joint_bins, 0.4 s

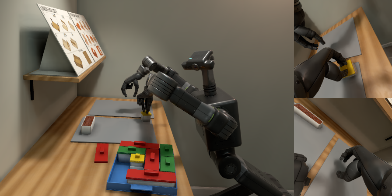R joints 135 61 -88 116 85 -87 55, 499 -248 982, 0 0 -100, 100 0 0, 36, tips 15 21 125, 24 72 126, 6 72 125, -10 41 66, -21 40 59. L joints 136 10 -98 105 102 -46 29, 401 -144 920, 0 -1 -100, -35 94 -1, 12, tips 14 -32 124, 24 -58 125, 7 -61 125, -10 -42 59, -22 -41 53. Torso joints 125. Base. Camera 478 1269 1365, -5 -97 -25, -100 4 7

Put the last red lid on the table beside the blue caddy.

129 128 128 130 128 127 129 97 128 128 128 128 128 128 128 128 128 128 128 128 128 128 128 139 131 145 115 153 109 112 0 128 128 128 128 128 128 128 128 128 128 128 128 128 128 128 128 128 128 128
